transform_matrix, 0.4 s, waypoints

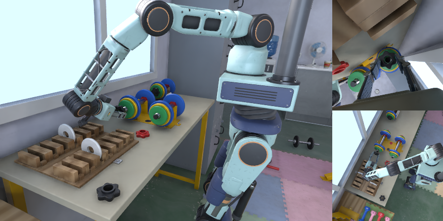R 532 84 71, 10 -92 -38, 94 -4 35, 52. Base. Camera 25 828 377, 33 -89 -31, -93 -36 5
matrix: 0.339 0.935 0.102 0.532 0.394 -0.043 -0.918 0.084 -0.854 0.352 -0.383 0.071; gripper: 0.052
base: 0.000 0.000 0.000

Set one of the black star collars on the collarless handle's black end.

matrix: 0.324 0.941 0.101 0.533 0.393 -0.037 -0.919 0.078 -0.861 0.337 -0.382 0.072; gripper: 0.036
